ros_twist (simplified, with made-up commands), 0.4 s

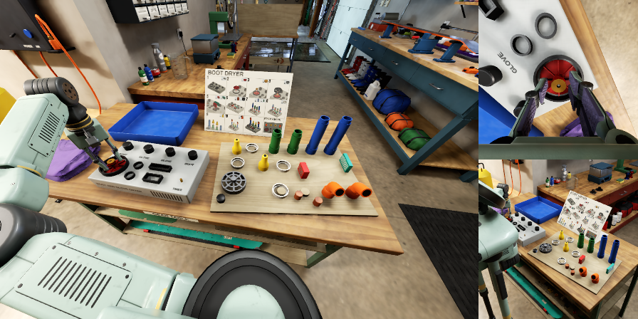R 557 536 100, 0 0 -100, -83 56 0, 38. Base. Camera 235 13 518, 69 11 -72, 16 -99 0

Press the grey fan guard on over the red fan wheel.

twist: {linear: {x: 0.001, y: -0.032, z: 0.090}, angular: {x: 0.00, y: 0.00, z: 0.00}}
gripper: {position: 0.038}
cmd_vel: {linear: {x: 0.000, y: 0.000}, angular: {z: 0.000}}
